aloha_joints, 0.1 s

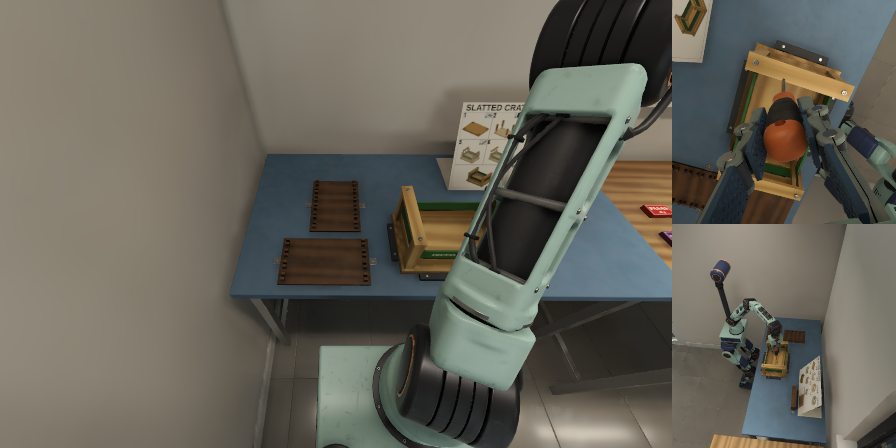R joints 20 37 -37 58 21 91 6, 481 -359 365, 1 0 -100, -83 -55 -1, 31. Torso joints 367. Base. Head 0 53. Camera -5 135 688, 61 0 -79, 0 -100 0
[0.342, 0.638, -0.642, 1.017, 0.371, 1.584, 0.111, 0.22, 0.367, 0.000, 0.000, 0.000, 0.001, 0.918]

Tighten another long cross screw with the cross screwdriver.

[0.369, 0.592, -0.580, 1.073, 0.318, 1.555, -0.207, 0.16, 0.367, 0.000, 0.000, 0.000, 0.002, 0.918]
